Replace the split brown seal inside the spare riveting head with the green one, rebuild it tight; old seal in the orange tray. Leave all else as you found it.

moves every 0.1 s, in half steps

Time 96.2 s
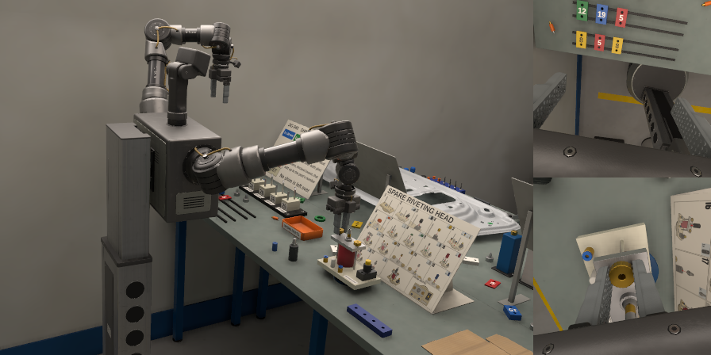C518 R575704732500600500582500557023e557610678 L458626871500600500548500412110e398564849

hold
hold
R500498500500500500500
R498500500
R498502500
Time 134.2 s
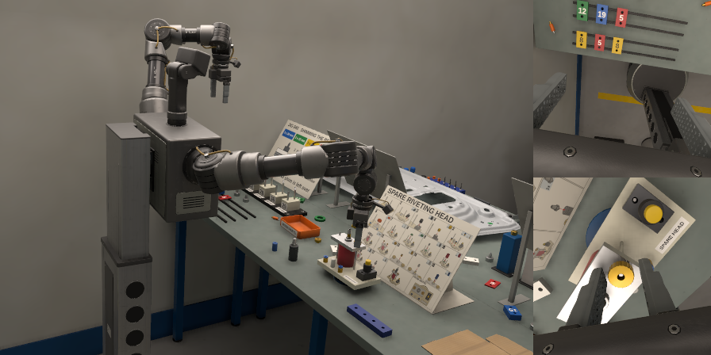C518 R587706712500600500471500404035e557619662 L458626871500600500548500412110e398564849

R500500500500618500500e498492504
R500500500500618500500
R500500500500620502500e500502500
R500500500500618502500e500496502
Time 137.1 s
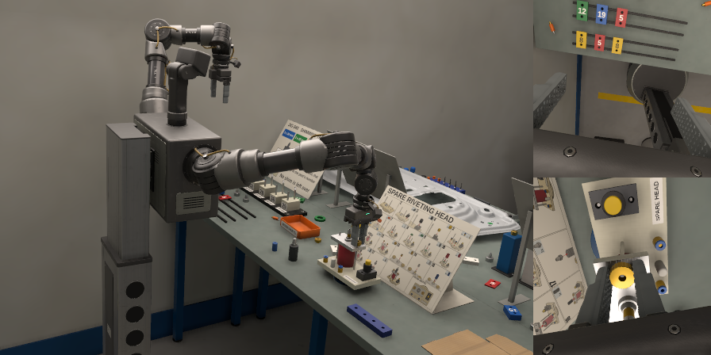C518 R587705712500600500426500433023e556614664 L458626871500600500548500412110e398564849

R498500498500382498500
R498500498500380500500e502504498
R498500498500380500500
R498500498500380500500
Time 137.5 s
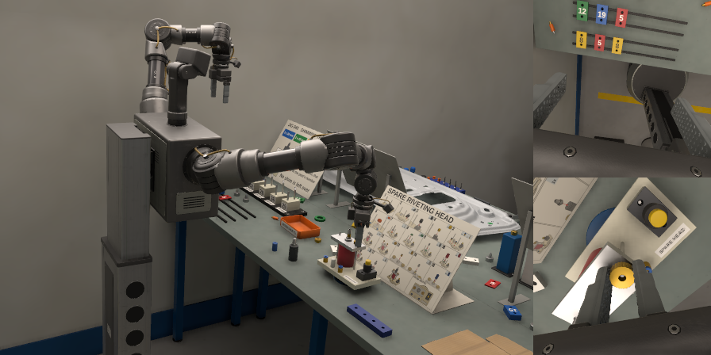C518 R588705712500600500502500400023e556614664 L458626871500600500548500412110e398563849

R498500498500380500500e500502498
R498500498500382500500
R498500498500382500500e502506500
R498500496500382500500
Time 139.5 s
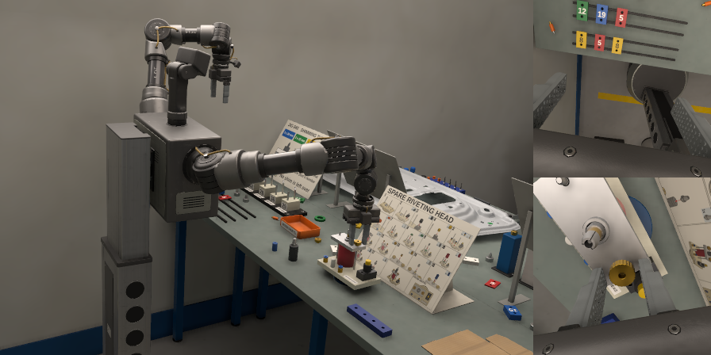C518 R587705712500600501599500515035e557616662 L458626871500600500548500412110e398563849

R500500500498622500500e502510496
R498500502500620500500
R498500502500620500500e500498502
R500500500500620500500
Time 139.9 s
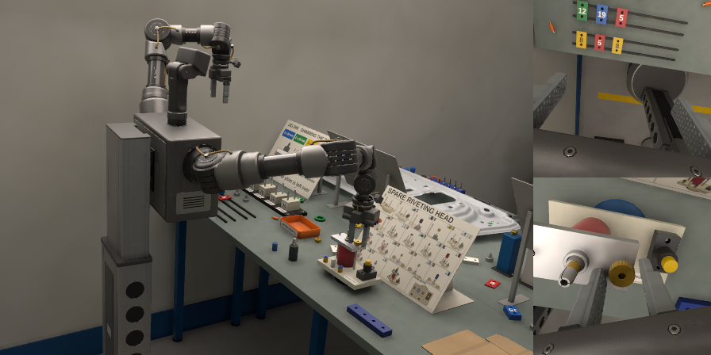C518 R587705712500600500576500435035e557618662 L458626871500600500548500412110e398563849

R500498500500620500500e500502500
R500500498500618500500e500500502
R500500498500620500500e498494502
R500500500500618500500
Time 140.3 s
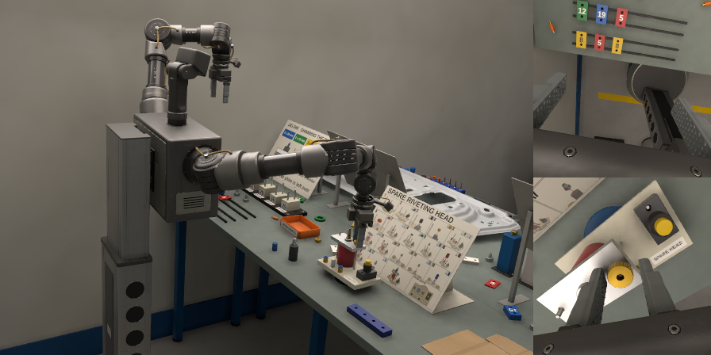C518 R587705712500600500502500400035e557618662 L458626871500600500548500412110e398563849

R498500502500620500500e500498502
R500500500500618500500
R500498500500618500500e500500500
R500500500500618502500e498496498
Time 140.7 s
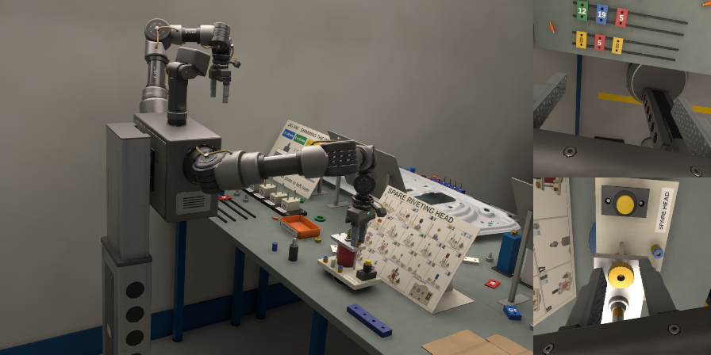C518 R587705712500600500435500424035e557619662 L458626871500600500548500412110e398564849

R500500500500620500500
R500500500500622500500e502506500
R500500500500620500500e498494498
R500498500500620500500
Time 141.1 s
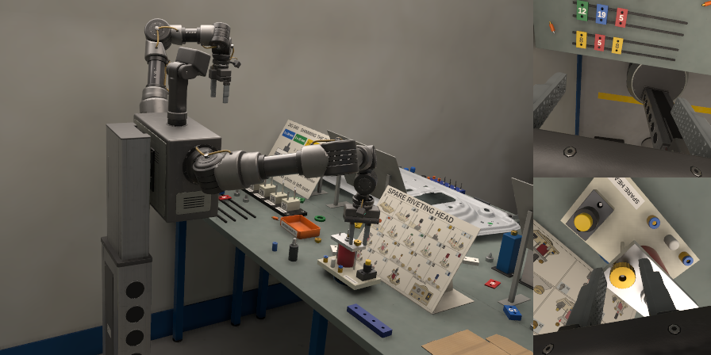C518 R587705712500600500400500499035e557618662 L458626871500600500548500412110e398563849

R500500500500618500500e500502498
R500502500500620500500e500498500
R500500498500618500500e498494500
R498498500500620500500
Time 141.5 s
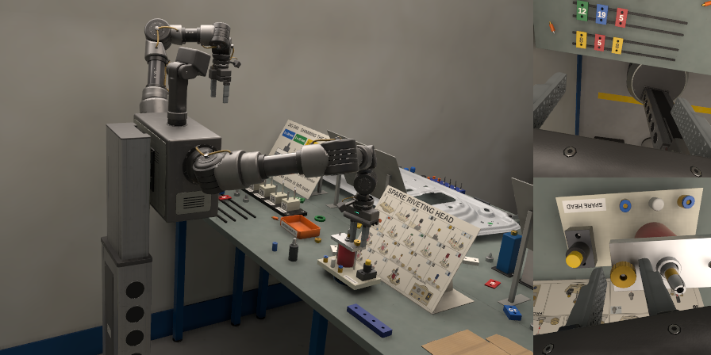C518 R587705712500600500441500581035e557618662 L458626871500600500548500412110e398563849

R498500500500612502482
R500500500502574500500
R502500500502530500500
hold
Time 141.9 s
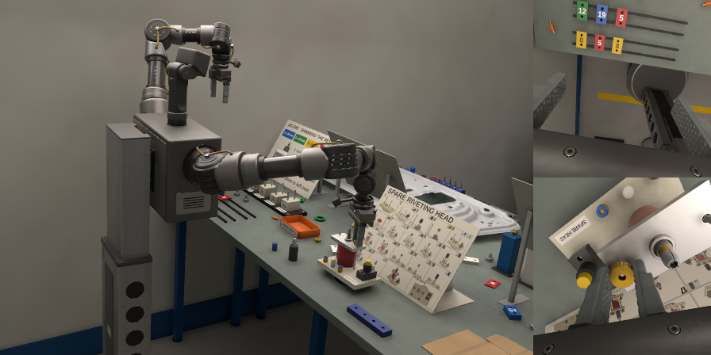C518 R587705712500600501480499598023e558620661 L458626871500600500548500412110e398564849

hold
hold
R500500498500452500500e498488504
R500500498500406500500
R500500498498382500500
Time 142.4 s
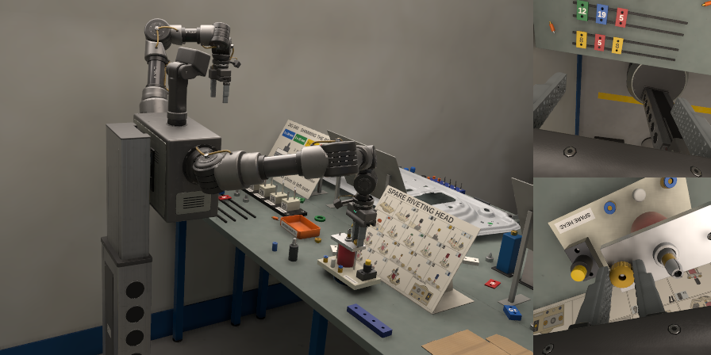C518 R587705712500600501452499588023e557619662 L458626871500600500548500412110e398563849

R500500498498380500500e497482506
R500500498500380500500
R500500498500380498500
R500500498500380498500e495480507
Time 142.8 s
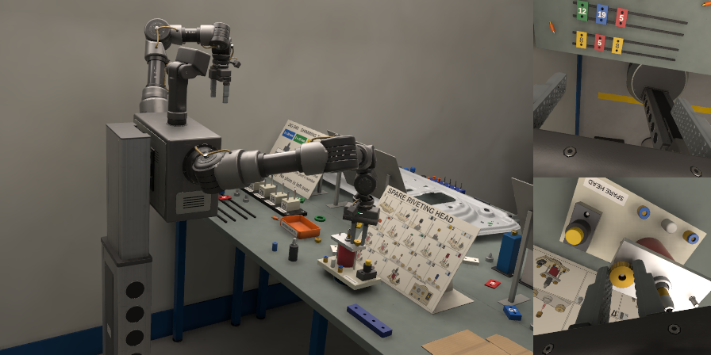C518 R587705712500600500402500522023e557616663 L458626871500600500548500412110e398563849

R500500498500380500500
R500500498500382500500e498496502
R500500498500380498500
R500500498500380498500e502504498
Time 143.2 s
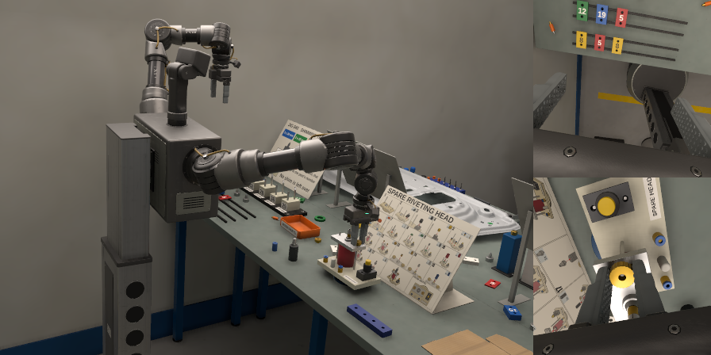C518 R587705712500600500413500450023e556614664 L458626871500600500548500412110e398564849

R500500498500380498500
R500500498500382500500
R498500498500382500500e500504498
R498500498500382500500
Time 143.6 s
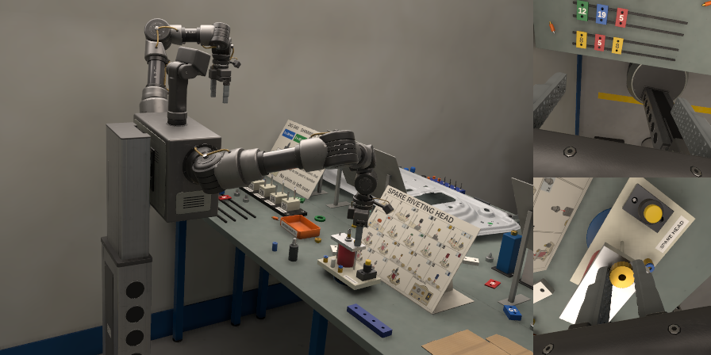C518 R587705712500600500490500400023e556613664 L458626871500600500548500412110e398564849

R498500498500380500500
R498500498500380500500e500502496
R498500498500380500500
R498500498500380500500
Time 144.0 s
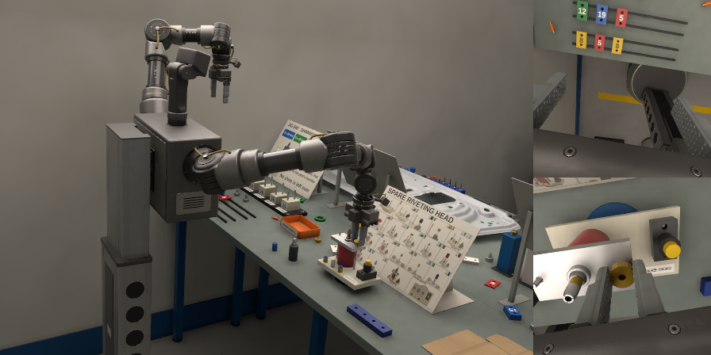C518 R587705712500600500568500427023e556614664 L458626871500600500548500412110e398564849

R500500496500380500500e500500496
R500500496500380500500
R500500496500380500500e501506494
R500500496500382500500
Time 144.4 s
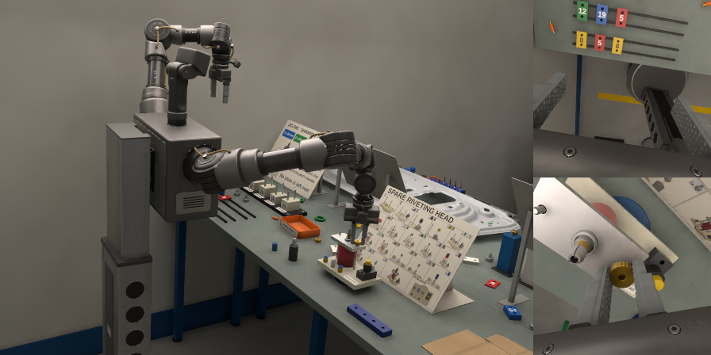C518 R587705712500600500600500492023e556613664 L458626871500600500548500412110e398564849

R500500496500380500500
R500500496500380500500e498496500
R500498496500388500512e500504496
R500500496500428500500
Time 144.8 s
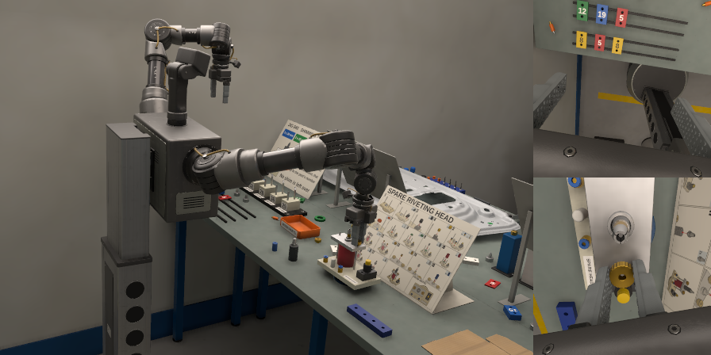C518 R587705712500600500565500576023e556613664 L458626871500600500548500412110e398564849

hold
hold
R500498502500508500500
R500498502500548500500
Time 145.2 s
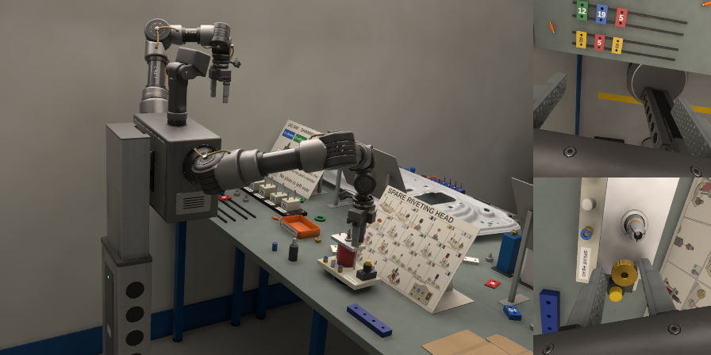C518 R587705712500600500557500582035e556613663 L458626871500600500548500412110e398564849

R500500502500590500500
R500500500500614500500
R500500500500618500500
R500500498500620500500
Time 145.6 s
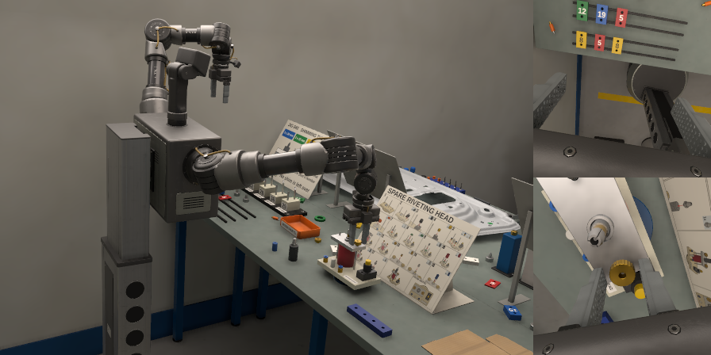C518 R587705712500600500597500524035e557617662 L458626871500600500548500412110e398564849

R500500500500618500500e501510492
R500500500500618500500e500498500
R500500500500618500500e498492500
R500500500500620500500
